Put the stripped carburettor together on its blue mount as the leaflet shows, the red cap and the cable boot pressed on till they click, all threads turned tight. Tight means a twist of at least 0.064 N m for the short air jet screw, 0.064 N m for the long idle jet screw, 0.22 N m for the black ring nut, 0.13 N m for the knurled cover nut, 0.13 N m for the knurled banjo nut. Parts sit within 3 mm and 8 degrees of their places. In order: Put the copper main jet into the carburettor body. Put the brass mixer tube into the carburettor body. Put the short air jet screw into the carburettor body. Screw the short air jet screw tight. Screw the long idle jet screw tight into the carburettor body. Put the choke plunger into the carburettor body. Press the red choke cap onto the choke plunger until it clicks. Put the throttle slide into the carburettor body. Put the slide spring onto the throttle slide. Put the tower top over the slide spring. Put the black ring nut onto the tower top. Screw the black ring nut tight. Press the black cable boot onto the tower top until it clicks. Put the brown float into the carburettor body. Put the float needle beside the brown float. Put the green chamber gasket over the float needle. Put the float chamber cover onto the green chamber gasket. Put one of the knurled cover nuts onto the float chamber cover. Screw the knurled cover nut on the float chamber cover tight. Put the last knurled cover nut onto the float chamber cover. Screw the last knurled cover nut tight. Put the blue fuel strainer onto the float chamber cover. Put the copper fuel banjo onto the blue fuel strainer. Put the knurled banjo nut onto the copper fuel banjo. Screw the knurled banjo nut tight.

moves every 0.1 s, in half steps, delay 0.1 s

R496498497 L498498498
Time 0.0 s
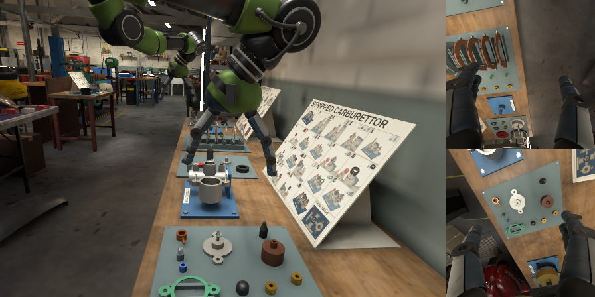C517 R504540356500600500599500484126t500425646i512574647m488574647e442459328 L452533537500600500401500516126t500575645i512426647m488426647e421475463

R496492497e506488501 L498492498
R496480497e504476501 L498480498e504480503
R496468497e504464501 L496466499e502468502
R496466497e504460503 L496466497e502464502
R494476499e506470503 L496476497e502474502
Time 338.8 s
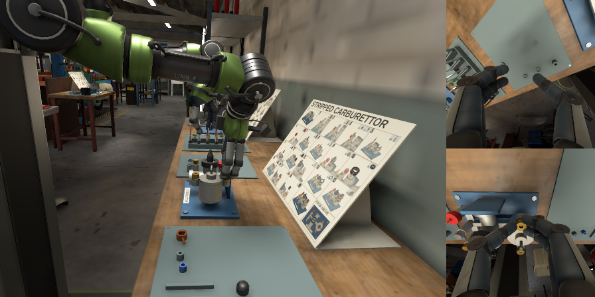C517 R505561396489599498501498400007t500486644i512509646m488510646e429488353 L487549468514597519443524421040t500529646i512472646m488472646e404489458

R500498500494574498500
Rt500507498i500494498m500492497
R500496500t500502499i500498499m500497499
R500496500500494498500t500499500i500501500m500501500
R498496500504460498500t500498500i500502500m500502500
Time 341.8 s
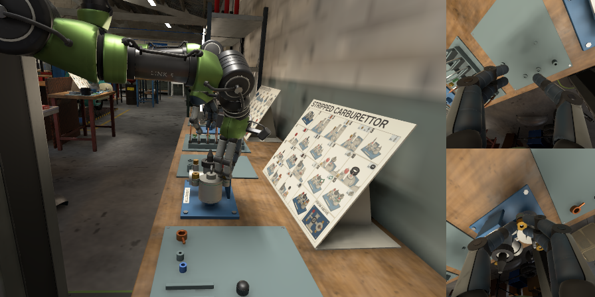C517 R505561396489599499460495409007t500486644i512512646m488510647e424489352 L487549468514597519443524421040t500529646i512472646m488472646e405489458

Rt500502499i500498499m500497499
R500496498500492500500t500499500i500501500m500501500
R500496498504458500500t500498500i500502500m500502500
R498498500508422500500t500498500i500502500m500502500
R498498500510396501500
R496498500512386501500
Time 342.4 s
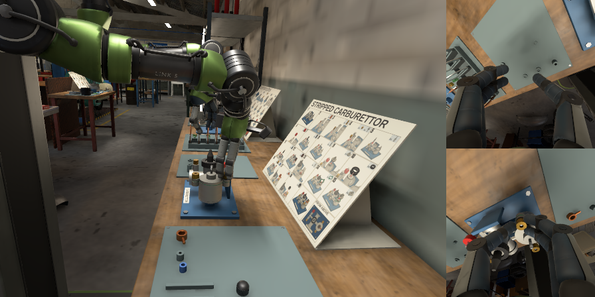C517 R505560396490599499488497401013t500484645i512514646m488513647e429488353 L487549468514597519443524421040t500529646i512472646m488472646e404489458

R496498500514384503500
R494498500514384503500m500500499
R496496500512386503500
R494496500512392503500t500498501i500497501m500494500
R496498500508426502500i500496501m500495500
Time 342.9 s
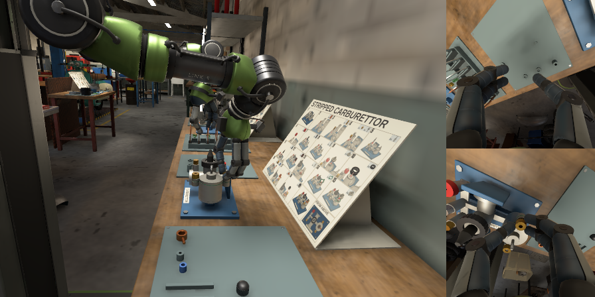C517 R505560396491600499570505429014t500483645i512514646m488513647e444484358 L488549468514597519443524421040t500529646i512472646m488472646e404489458

R496500500504464502500i500495500m500498500
Ri500494499m500500499
R496500500500504502500t500502500i500497499m500497499
R498500500496538502500t500507498i500494498m500493498
R498500500492576500500t500511496i500491496m500489496
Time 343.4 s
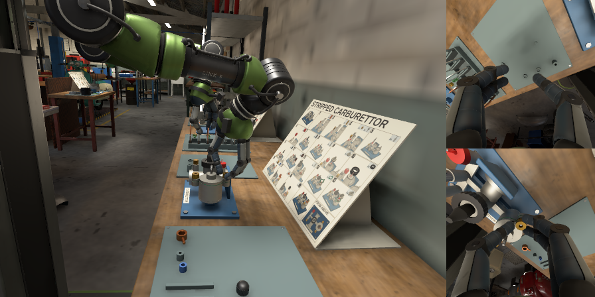C517 R505560396490599499583508445011t500482645i512511647m488510647e446483359 L488549468514597519443524421040t500529646i512472646m488472646e404489458

R498500502490604499500t500511495i500490495m500488495
R498500502488612499500t500511495i500491496m500488495
R498500502490614499500i500492497m500488495
R500498502490614497500t500510496m500487495
R500498500490614497500
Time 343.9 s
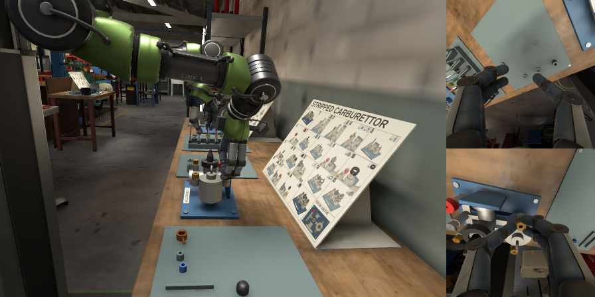C517 R505561396489599498519501402007t500485644i512508646m488509647e432487354 L487549468514597519443524421040t500529646i512472646m488472646e404489458

R500498500490608497500
R500498502494574498500
Rt500507498i500494498m500490496
Rt500502499i500498499m500496499
R500496502500494498500t500499500i500500499m500501500
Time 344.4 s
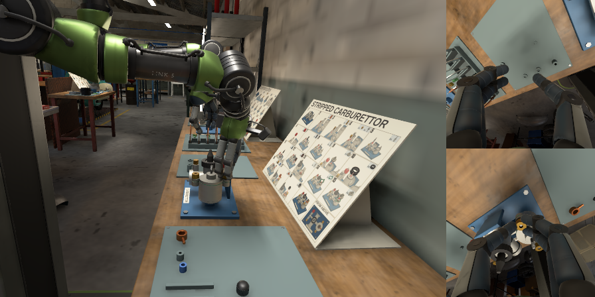C517 R505561396489599499460495408007t500485644i512509647m488510647e424489352 L487549468514597519443524421040t500529646i512472646m488472646e404489458

R500496502504460500500t500498500i500502499m500502499
R498496502508422500500t500497500i500502499m500502499
R498498500510398501500i500501500
R498498500512388501500t500499500
R496498500512386501500t500502500
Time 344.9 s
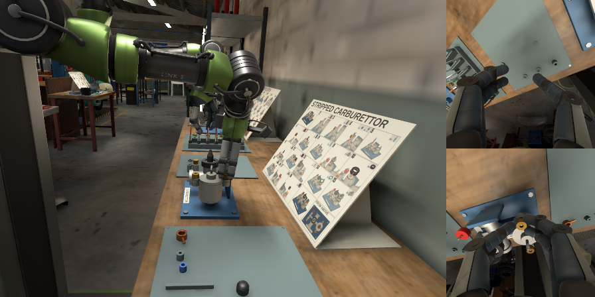C517 R505560396490599498506499400014t500482644i512513646m488513647e433487354 L487549468514597519443524421040t500529646i512472646m488472646e404489458

R496498500514386503500t500504500
R496496498514386503500t500503500
R496496498512392503500t500497501i500496500m500495499
R496498498508426502500i500495500m500494500
R496500500504464502500i500498500m500497500
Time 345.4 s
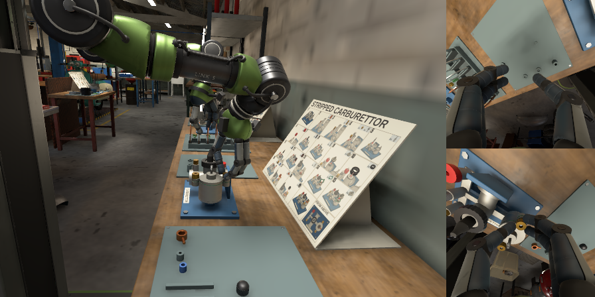C517 R505560396491600499580507440012t500482645i512512647m488511647e446483359 L488549468514597519443524421040t500529646i512472646m488472646e404489458

Rt500504499i500497498m500497498
R496500500498504502500t500510497i500494497m500494497
R496500500494540500500t500513496i500491496m500491496
R498500502492578500500t500510496i500491496
R498500502490604499500t500506498i500493498m500494498
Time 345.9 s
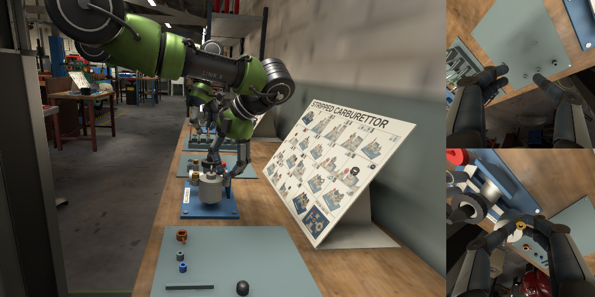C517 R505560396490599499577507436007t500485644i512510646m488509646e444484358 L488549468514597519443524421040t500529646i512472646m488472646e404489458

R500500500490612499500t500507497i500492497m500493497
R500500500490612499500t500506498i500493497
R500500500488612497500t500508497i500492497m500492496
R500500500488612497500t500509497i500491497m500491497
R502500500490606497500t500508497i500493497m500492497
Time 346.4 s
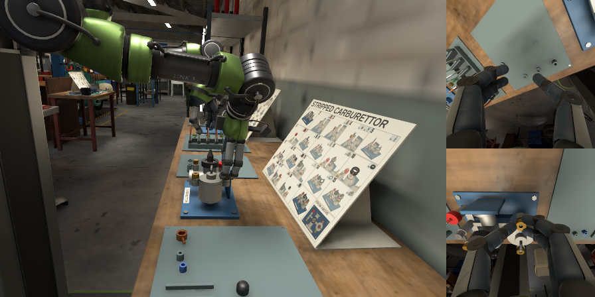C517 R505561396489599498500498400007t500485644i512510646m488509646e429488353 L487549468514597519443524421040t500529646i512472646m488472646e404489458

R502498502494572498500t500507498i500494498m500493497
R500498500498536498500t500508497i500493497m500492496
Ri500491497m500491496
R500500500t500509497i500490496m500489495
hold
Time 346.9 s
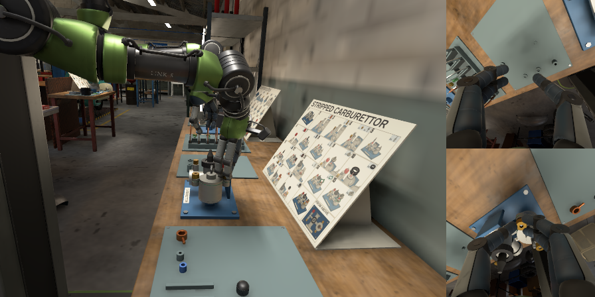C517 R505561396489599500459495409007t500486644i512510646m488510646e424489352 L487549468514597519443524421040t500529646i512472646m488472646e405489458

Rt500506498i500493497m500492497
R500498500t500502499i500498499m500497499
R500496500500492500500t500499500i500501500m500501500
R500496500504458500500t500498500i500502500m500502500
R498498500508422500500t500497500i500502500m500502500
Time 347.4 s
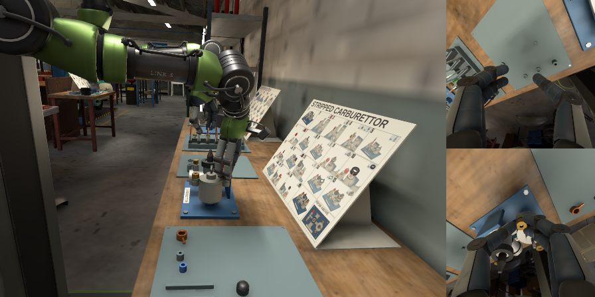C517 R505560396490599499466496406011t500485644i512513647m488512647e425488352 L487549468514597519443524421040t500529646i512472646m488472646e404489458

R498498500510396501500t500498500
R496498500512386501500
R496498500512384503500t500502500m500501499
R496498500514384503500t500503500
R496496500514384503500
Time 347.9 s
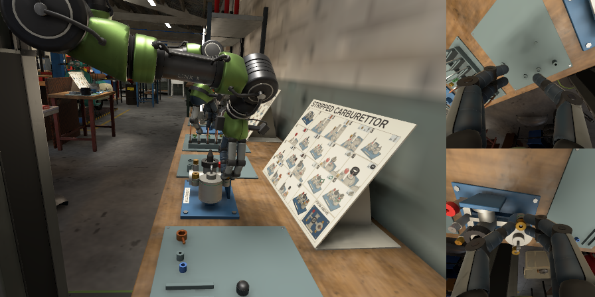C517 R505560396491600499548503412013t500483644i512513647m488513646e438486356 L488549468514597519443524421040t500529646i512472646m488472646e404489458

R496496500512392503500t500497501i500495500m500496500
R496498500508426502500t500497501
R496500498i500494500
Rt500502500i500498499m500499500
R496500500500504502500t500507498i500495497m500496498
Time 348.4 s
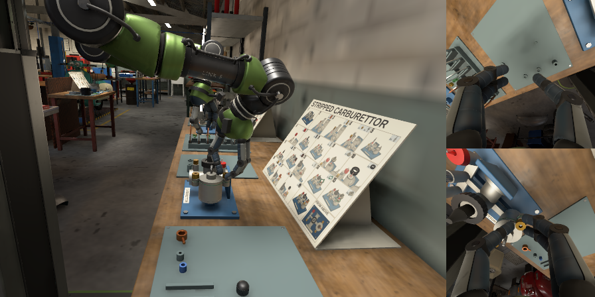C517 R505560396490600499585508447012t500482645i512510647m488511647e446483359 L488549468514597519443524421040t500529646i512472646m488472646e404489458

R496500500496538502500t500511496i500491496m500493497
R498500502492576500500t500511495i500490495m500492496
R498500500488602499500t500511496i500489496m500491497
R498498500488612499500i500491496m500490496
R498498500490614499500i500493497
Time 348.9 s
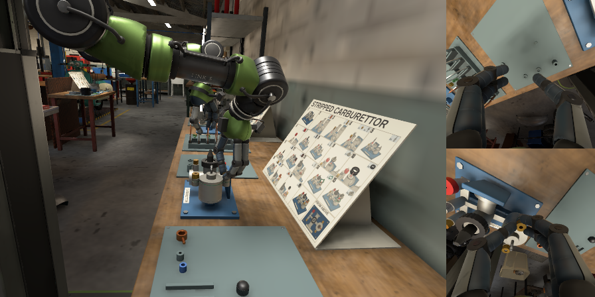C517 R505561396490599498544503410007t500485644i512508646m488511646e438486356 L487549468514597519443523421040t500529646i512472646m488472646e404489458

R498498500490614497500
R498498500490614497500
R500498500490608497500
R500498502494574498500
R498498502496536498500t500507497i500494498m500492497
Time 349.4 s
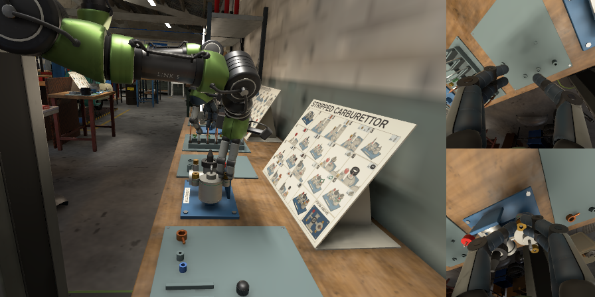C517 R505561396489599499465495407007t500486644i512508646m488511646e425488352 L487549468514597519443524421040t500529646i512472646m488472646e404489458

Rt500502499i500498499m500497499
R498496500500496500500t500499500i500500499m500500499
R498496500504462500500t500497500i500502499m500502499
R496496500508424500500t500497500
R496498502512398501500i500501500m500501500
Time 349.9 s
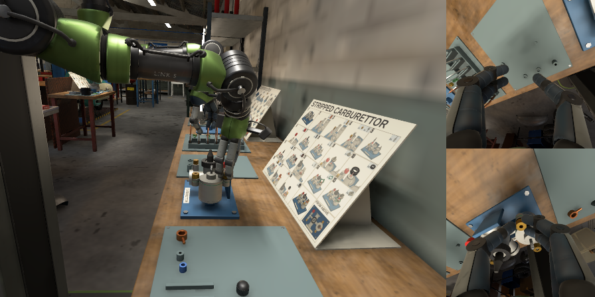C517 R505560396489599498481496402012t500483644i512511646m488513646e427488353 L488549468514597519443524421040t500529646i512472646m488472646e404489458

R498498502514390501500
R498498500514388501500t500502500
R498496500512388501500t500503500
R498496498512388503500
R496498500510394503500t500501501i500501500m500497500
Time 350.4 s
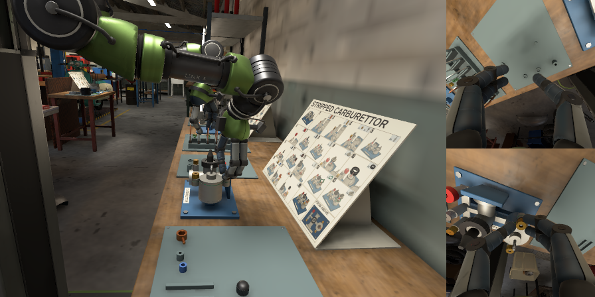C517 R505560396490600499564506423012t500484644i512512646m488514646e441485357 L488549468514597519443524421040t500529646i512472646m488472646e404489458

R496498500508426502500t500497501m500496500
R496500498
R498500498t500502499i500498499m500499499
R498500500498506500500t500508497i500494498m500496498
R498500500494540500500t500513496i500491497m500493497
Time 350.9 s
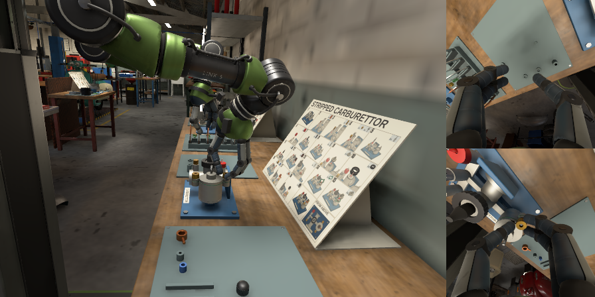C517 R505560396490599499584509447010t500485644i512512646m488511646e447483360 L487549468514597519443524421040t500529646i512472646m488472646e404489458

R500500502492576500500t500509497
R500500500490602499500
R500500500488612497500t500509496i500492497m500493497
R500500500488612497500m500492497
R502500500490612497500i500492497
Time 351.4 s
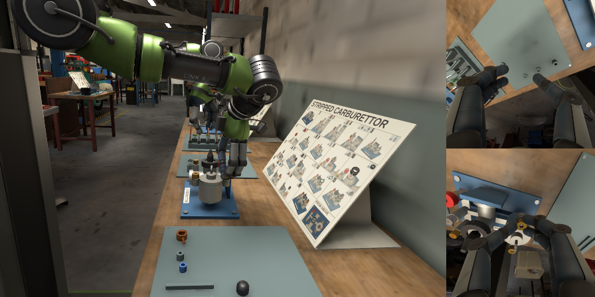C517 R505561396489599498527501404007t500486644i512511646m488510646e435487355 L487549468514597519443524421040t500529646i512472646m488472646e404489458

R502500500490612497500
R502498498490606497500
R502498500494572498500
R500498500498536498500
hold
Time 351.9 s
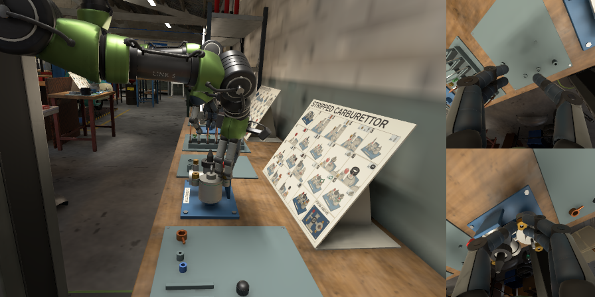C517 R505561396489599499461495408007t500487643i512511646m488511646e424489352 L487549468514597519443524421040t500529646i512472646m488472646e404489458

hold
hold
Rt500506498i500494498m500493497
R500496498500492500500t500502499i500498499m500498499
R498496498504458500500t500499500i500501500m500501500
R498498500508422500500t500498500i500502500m500502500
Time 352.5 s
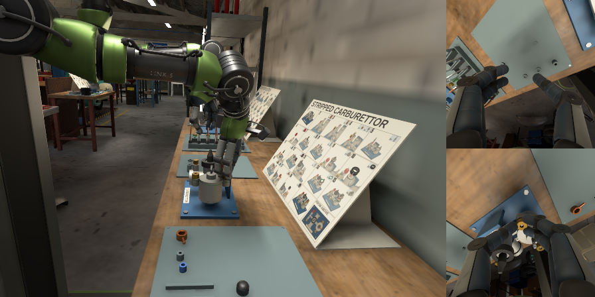C517 R505560396490599499462495408009t500486644i512512646m488511646e425488352 L487549468514597519443524421040t500529646i512472646m488472646e404489458

R498498500510396501500
R498498500512388501500
R496498500512384503500
R496498500512384503500
R494496500512386503500
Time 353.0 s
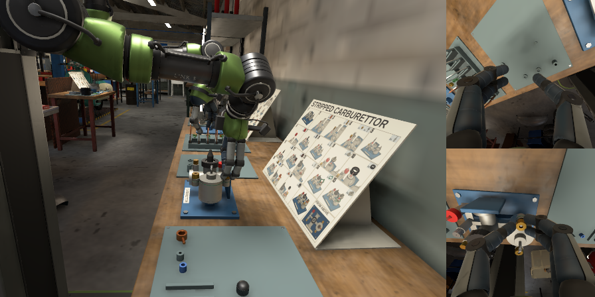C517 R505561396491600499540502409013t500484644i512513646m488513646e439486356 L488549468514597519443524421040t500529646i512472646m488472646e404489458

R494496498512394503500t500497501i500497500m500497500
R496498498508426504500i500496500m500496500
hold
R498500500i500501500m500501500
R496500500500504500500t500504499i500497499m500498499
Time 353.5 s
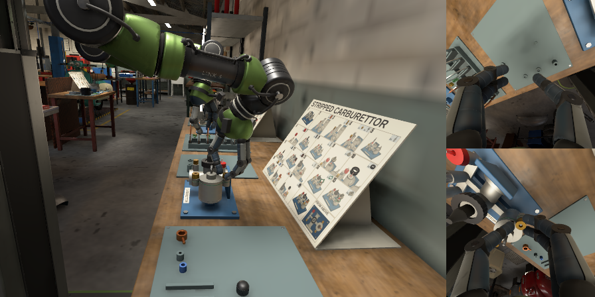C517 R505560396490599499584508447013t500481645i512511646m488511646e447483360 L488549468514597519443524421040t500529646i512472646m488472646e404489458

R496500500496538500500t500509497i500493497m500494497
R498500500492576500500t500512496i500491497m500491497
R498500502490602499500t500509497i500492497m500492497
R500500500490612499500t500509497i500492497m500491497
R500500500488614497500
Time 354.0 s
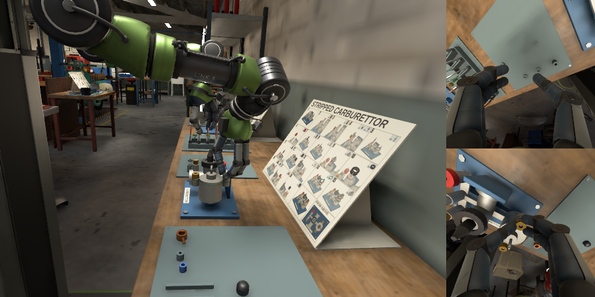C517 R505561396489599499552504415007t500485644i512509646m488510646e438486356 L487549468514597519443524421040t500529646i512472646m488472646e404489458

R500500500488614497500m500490496
R500500500488612497500
R500498500490606497500
R500498502494572498500
R500498502498536498500t500506498i500495498m500493497
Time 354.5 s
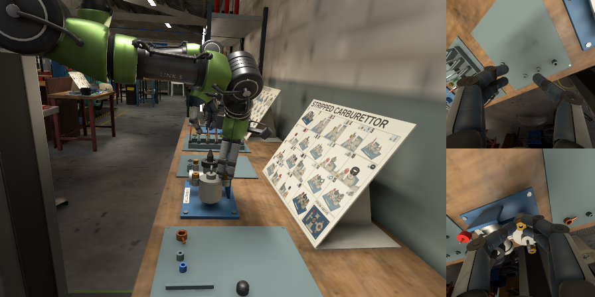C517 R505561396489599498468495405007t500485644i512509646m488510646e425488352 L487549468514597519443524421040t500529646i512472646m488472646e404489458

Rt500502499i500498499m500497499
R500496500500494498500t500499500i500500499m500500499
R498496500504460500500t500497500i500501500m500501500
R498496500508422500500t500498500
R496498500512396501500
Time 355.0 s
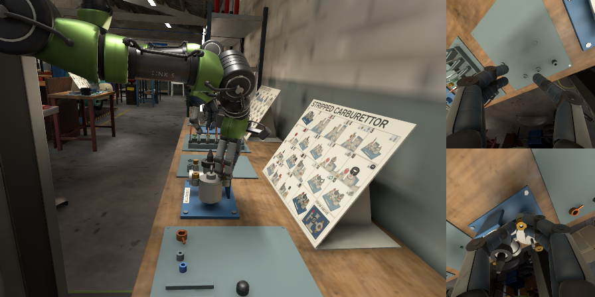C517 R505560396489599499473496404011t500483644i512511646m488512646e427488353 L487549468514597519443524421040t500529646i512472646m488472646e404489458

R498498500512388501500
R496498500512386501500t500501500
R496498500512386503500
R496498500512386503500m500500499
R496498500512394505500t500496501i500501500m500496500
